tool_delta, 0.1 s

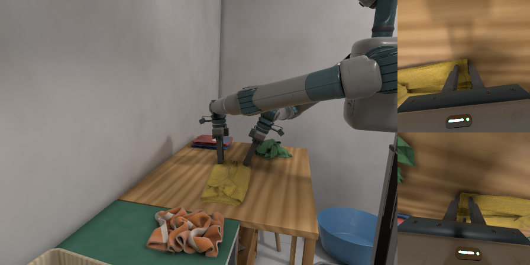R 232 476 1340, -36 93 4, -21 -4 -98, 30. L 114 479 1368, 8 99 -9, 23 7 97, 30. Base. Camera 1254, 0 24 97, 100 -1 0

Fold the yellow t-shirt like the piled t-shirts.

R500500501500500500501 L500498502500500500500 B500500500
